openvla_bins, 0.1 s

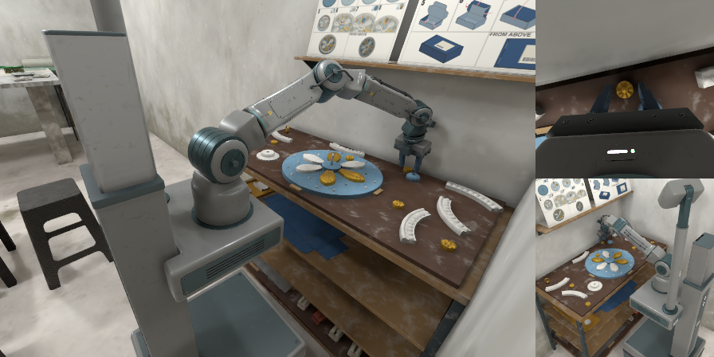R 546 -48 975, 23 75 62, 56 42 -72, 48. Base. Camera 458, 2 -87 -49

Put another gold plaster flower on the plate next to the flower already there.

128 129 129 128 128 128 111 128 128 128
